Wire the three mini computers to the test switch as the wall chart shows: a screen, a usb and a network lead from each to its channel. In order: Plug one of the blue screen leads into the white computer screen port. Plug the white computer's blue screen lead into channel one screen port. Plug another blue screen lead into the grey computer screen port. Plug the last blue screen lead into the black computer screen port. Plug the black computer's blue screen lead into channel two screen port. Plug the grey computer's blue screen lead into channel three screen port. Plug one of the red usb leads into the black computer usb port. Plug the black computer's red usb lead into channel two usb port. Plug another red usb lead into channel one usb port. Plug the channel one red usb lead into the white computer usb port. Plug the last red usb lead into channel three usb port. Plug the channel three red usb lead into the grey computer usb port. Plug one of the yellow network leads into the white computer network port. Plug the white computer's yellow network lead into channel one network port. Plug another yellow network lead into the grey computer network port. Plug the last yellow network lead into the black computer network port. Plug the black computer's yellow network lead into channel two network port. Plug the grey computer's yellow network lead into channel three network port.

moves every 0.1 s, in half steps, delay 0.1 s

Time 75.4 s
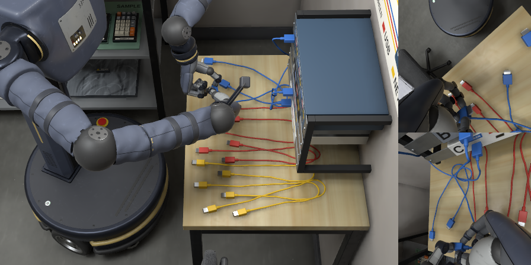C557 R502824494456533584566575505001t515535624i516560626m506543575r490540567l478539560e439766415 L502826497580557482559420513007t516468606i520438607m506455563r490457556l478458551e511760574

R500498500503502500500t500504500
Rt500506498i501492498m500500499r500500499l501500499
Rt502519492i504478492m500500497r500500497l501500498 Lt501491496i500509495
Rt504530485i506467484l501500497 Lt501497499i500503499
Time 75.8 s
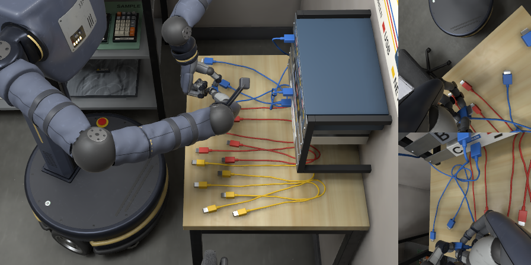C557 R502824494457532585566575506000t515538624i516559625m506543574r490540566l479539559e438766414 L502826497580557482559420513007t516468606i520438607m506455563r490457556l478458551e511760574

Rt504532483i506466482m500500497r500500497 L500500500500502500500t500501500i500499500
Rm500500497r500500497l501500497 Lt500502500i500498500
Rm500500497r500500497 Lt499504500i500496500
Rt505531484m500500497r500500497l501500497 L500500500499500499500t499505501i500495500
